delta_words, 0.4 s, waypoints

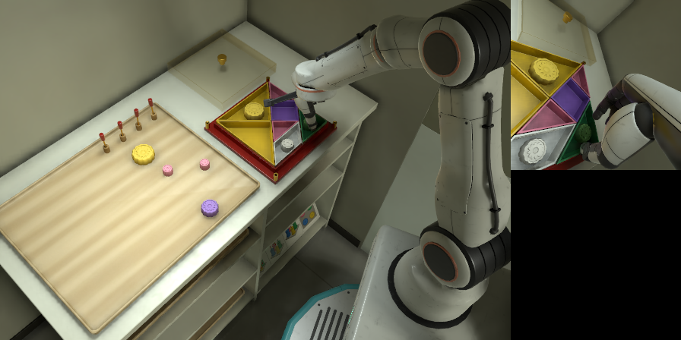R 191 972 897, 24 97 3, -10 -1 100, 32, tips 20 27 177, 22 100 178, 9 61 106, -14 57 94, -31 55 84. Base. Camera 1044, 4 81 58, 100 -4 0

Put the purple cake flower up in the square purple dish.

R left 2 up 2 near 1 tipaway 0 close 4t502503500i500503500m500500500r500500500l501500499 B500500500
